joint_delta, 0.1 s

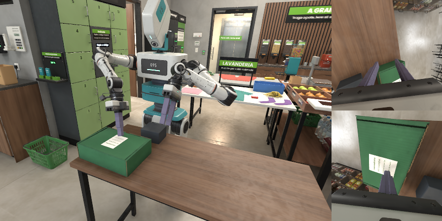R joints 105 5 -120 78 102 -43 -26, 559 71 113, 28 31 -91, -95 -6 -31, 0. L joints 51 57 -35 125 59 -102 -39, 483 289 201, 47 2 -88, 88 5 47, 60. Torso joints 407. Base. Camera 1146 661 558, -81 -46 -36, -50 87 2

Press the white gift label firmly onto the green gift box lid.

R505526489522500512491500 L499500500500500501500500
